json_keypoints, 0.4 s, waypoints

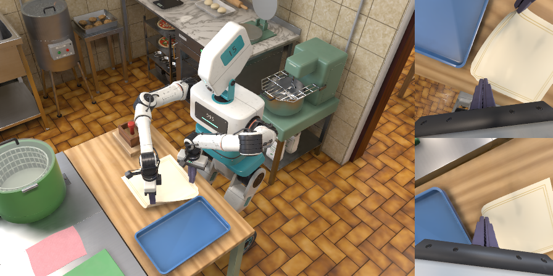R 530 24 920, 0 0 -100, -66 -75 0, 2. L 322 61 919, -1 -2 -100, 39 -92 2, 0. Base. Camera 1121 855 2266, -54 -48 -69, -69 72 4
{"right": {"points": [530.1, 23.9, 1040.4, 537.4, 32.5, 920.4, 523.1, 16.2, 920.3]}, "left": {"points": [322.7, 63.0, 1038.8, 325.7, 51.2, 919.0, 317.8, 69.9, 918.6]}, "base": [0.0, 0.0, 0.000]}

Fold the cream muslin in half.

{"right": {"points": [521.1, 2.3, 1071.0, 527.8, 10.3, 951.0, 514.6, -4.7, 950.9]}, "left": {"points": [323.8, 84.7, 1047.0, 331.8, 55.4, 927.1, 314.6, 113.0, 927.0]}}
